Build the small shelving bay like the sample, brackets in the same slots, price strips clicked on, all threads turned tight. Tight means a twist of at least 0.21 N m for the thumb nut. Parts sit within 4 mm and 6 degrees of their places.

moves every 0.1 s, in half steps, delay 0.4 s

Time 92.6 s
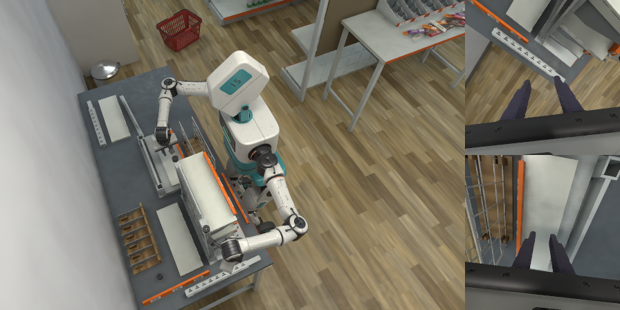C557 R405893508493597521410504456030e412826569 L495858348502599513529487595051e558817369

L480600501492460468500
L483602500492466473500
L484602502493472478500
L487594501494480484500
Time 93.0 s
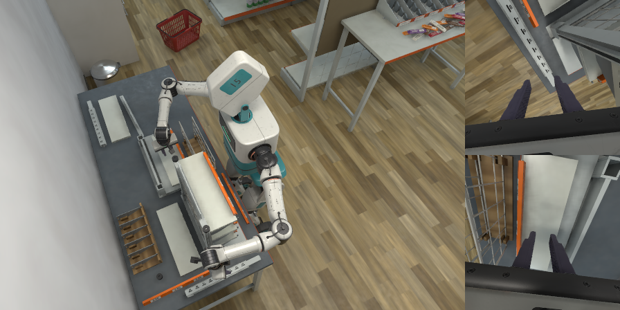C557 R405893508493597521410504456030e412826569 L490878348525595516487487598051e544820366

L493580500495488489500
L497560501496492495500
L497538501
L498518499
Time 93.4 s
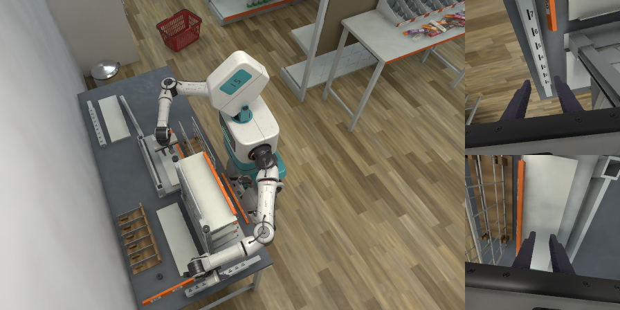C557 R405893508493597521410504456030e412826569 L487898348539590520463496593051e528828366

hold
hold
hold
hold
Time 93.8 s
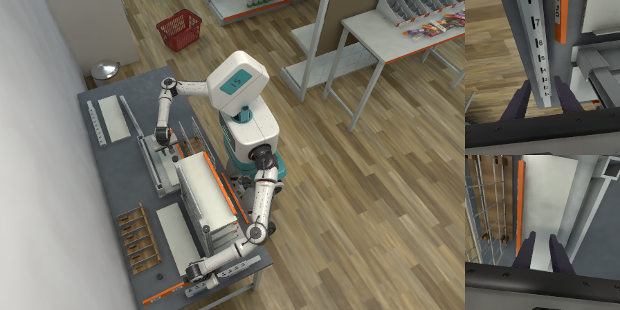C557 R405893508493597521410504456030e412826569 L486912348542588521456500590051e522834368

L496520499
L492540497
L494548498
L497544501
L500534500
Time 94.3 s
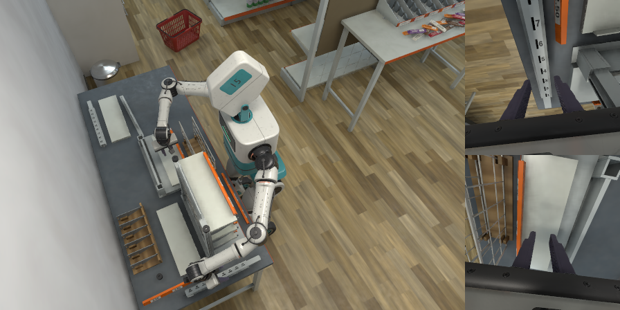C557 R405893508494597521410504456030e412826569 L485913348542588520456500590051e522834368

L500524500
L501512498
L500504500
hold
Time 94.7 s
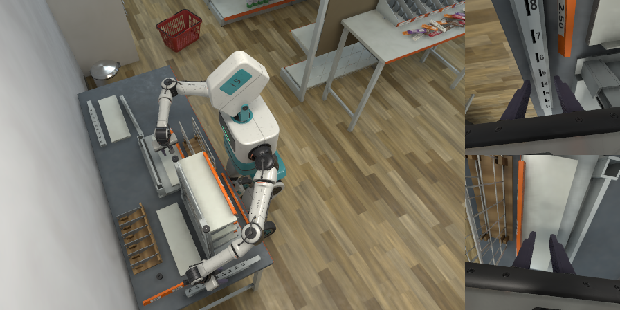C557 R405893508493597521410504456030e412826569 L484923348542588521456500590051e517838370

L500500500500500500460
L500500500500500500460
L500500500500500500460
hold
L500500500500500500461
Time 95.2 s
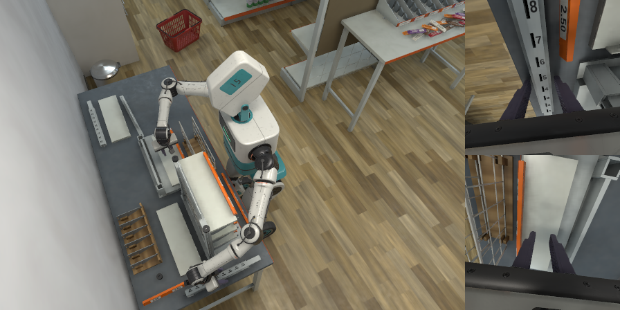C557 R405893508493597521410504456030e412826569 L484925348542588520456500590051e517840371

hold
hold
hold
hold
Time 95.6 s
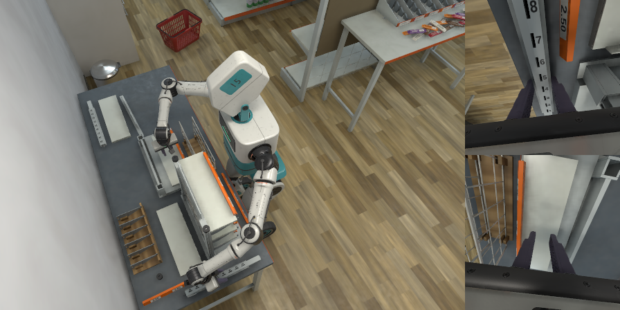C557 R405893508494597521410504456030e412826569 L484925348542588520456500590037e517840371

hold
R501482498494508501500 L498478499
R502464497490516501500 L499452497
R502452497484524499500 L499430497
R503450495482532498500 L498416499497498501500
R501452496482534498500 L498404499496498499500
R499458497484532499500 L499396497494498498500
R501466498487526498500 L499392494494496498500
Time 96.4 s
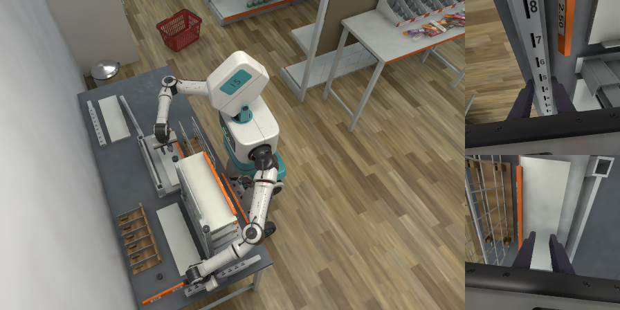C557 R405888508495598517407501463030e413824571 L484919347542589520457500590037e518838370

R501474498489522498500 L497392493492496497500e506450494
R501478498494518498500e502500508 L496392492489494498500e501430496
R500482500496512499500e501494506 L492392490487494498500e497416501
R500490500 L489394488482492498500e491410506
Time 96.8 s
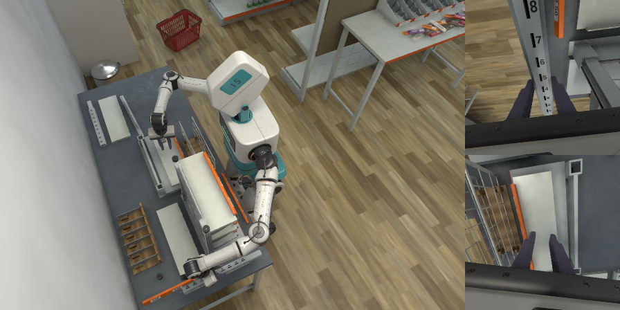C557 R405878507499600504401499487030e414821577 L484897347542589517455504589037e523830367

L484394484477492499500e483412510
L474394478471490500500e481418518
L465398474464486503500e474428521
L448408470458484508500e470442523
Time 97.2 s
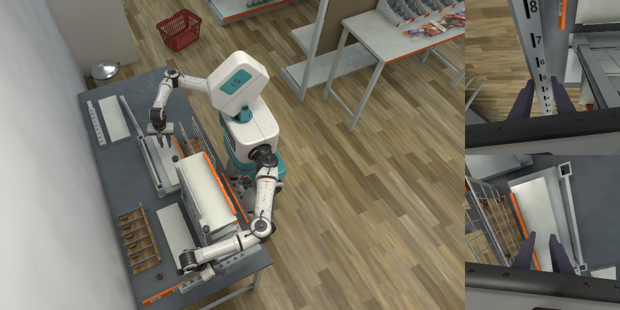C557 R405873506500600500400500498030e415820580 L483874345542590511451513586037e524816366

L434418465454482515500e466454523
L420432465451480523500e468464522
L410442466451480530500e472470520
L407446469455480538500e477476516
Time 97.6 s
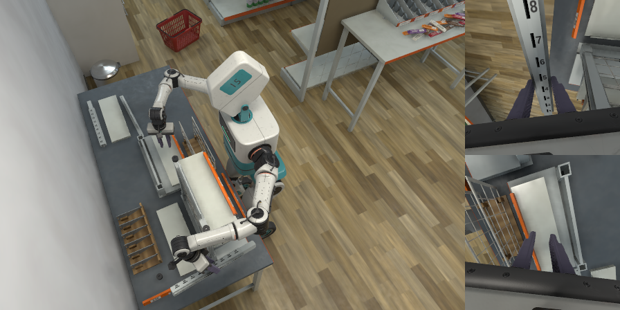C557 R405873506500600500400500498030e415820580 L478855341542591496444529578037e520798370

L410446473462480542500e483480515
L421440478473482540500
L436436484483486532500
L459444489489492519500
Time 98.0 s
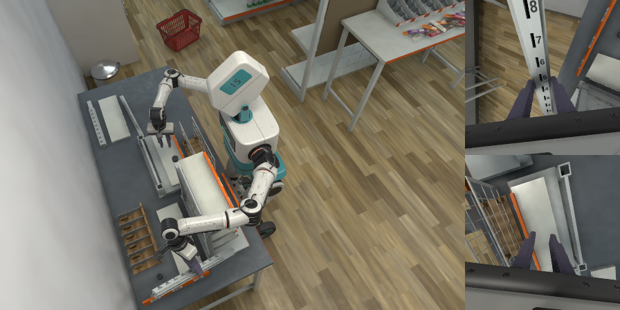C557 R405873506500600500400500498030e415820580 L459838332526590466425542552037e513790374

L476458493493496510500
L488476497
L498492499
hold
